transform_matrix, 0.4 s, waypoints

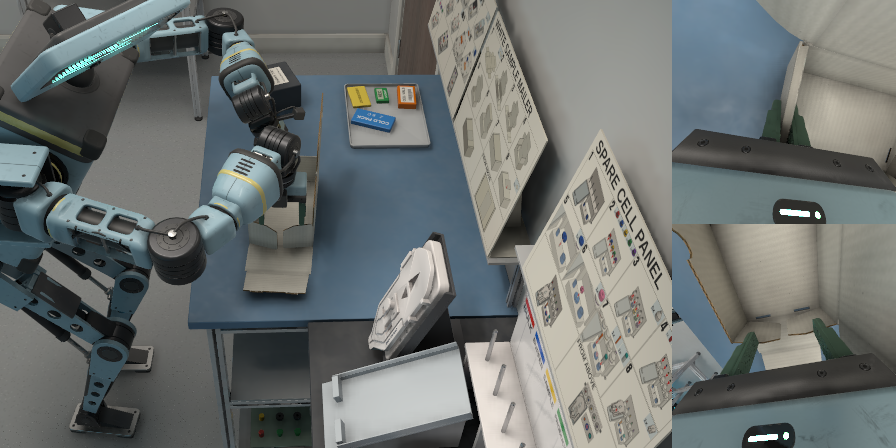R 551 -99 88, 1 1 -100, 100 3 1, 77. L 554 119 40, 43 -1 -90, 0 -100 1, 10. Base. Camera 679 -1309 1318, 0 70 -72, 100 4 3
right matrix: -0.029 1.000 0.010 0.551 0.999 0.029 0.012 -0.099 0.012 0.010 -1.000 0.088; gripper: 0.077
left matrix: 0.905 0.005 0.425 0.554 0.008 -1.000 -0.005 0.119 0.425 0.008 -0.905 0.040; gripper: 0.010
base: 0.000 0.000 0.000

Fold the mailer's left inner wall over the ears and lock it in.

right matrix: -0.032 0.999 -0.002 0.551 0.999 0.032 0.012 -0.100 0.012 -0.002 -1.000 0.075
left matrix: 0.903 0.013 0.429 0.557 0.013 -1.000 0.003 0.118 0.429 0.003 -0.903 0.011; gripper: 0.007
